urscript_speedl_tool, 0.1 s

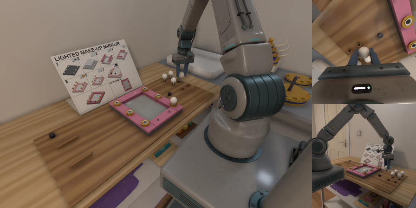R 144 414 853, -1 100 0, -96 0 -29, 34. Base. Camera 534, 0 59 81, 100 0 0

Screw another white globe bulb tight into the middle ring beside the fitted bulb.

speedl(in_tool([0.016, 0.071, 0.002, 0.00, 0.01, -1.08]), a=5)
rq_move(182)
set_base([0.000, 0.000, 0.00])
